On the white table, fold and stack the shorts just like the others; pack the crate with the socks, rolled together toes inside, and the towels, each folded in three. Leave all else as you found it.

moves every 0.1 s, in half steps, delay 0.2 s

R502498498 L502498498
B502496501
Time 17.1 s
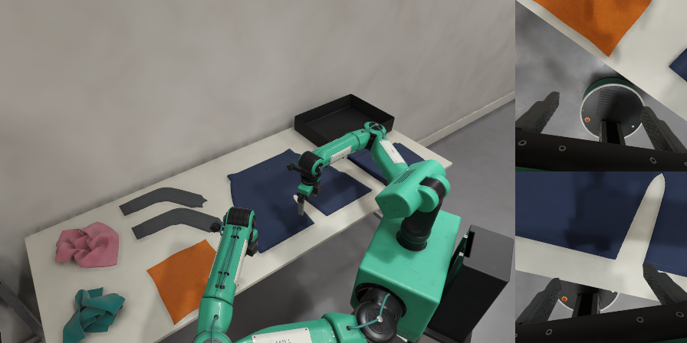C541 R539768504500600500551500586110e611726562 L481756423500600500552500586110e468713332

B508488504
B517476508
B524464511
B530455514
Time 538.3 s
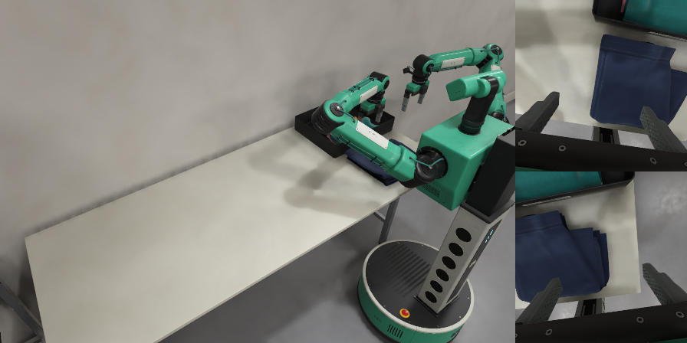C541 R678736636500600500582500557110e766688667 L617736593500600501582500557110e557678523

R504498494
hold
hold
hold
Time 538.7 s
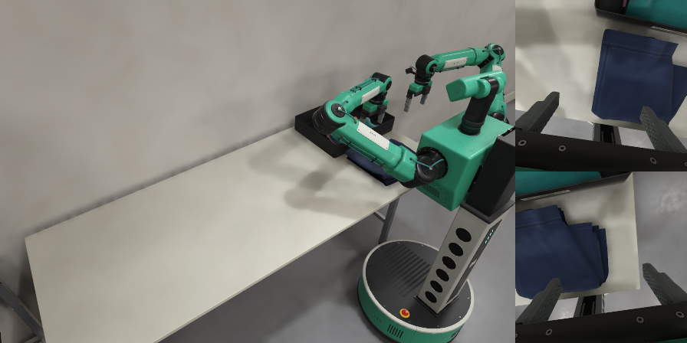C541 R679736635500600500582501557110e767688667 L617736592500600500582500558110e557677522

hold
hold
hold
hold
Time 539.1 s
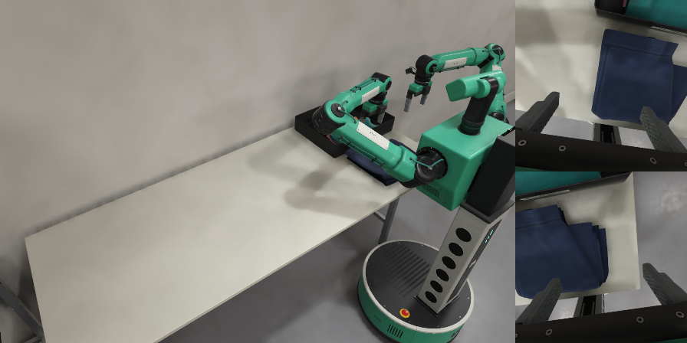C541 R679736635500600500582501557110e767688667 L618736592500600500582500558110e557677522

hold
hold
hold
hold
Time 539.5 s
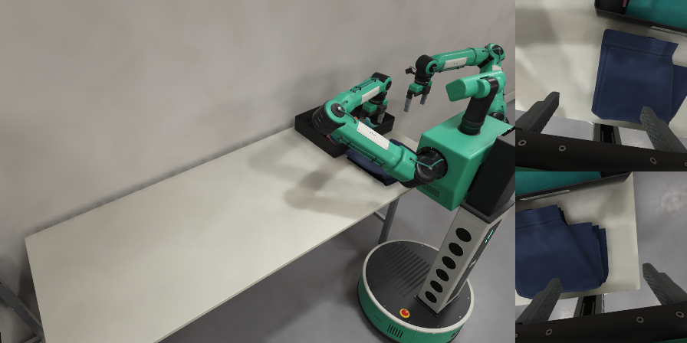C541 R679736635500600500582501557110e767688667 L617736592500600500582500557110e557677522

done
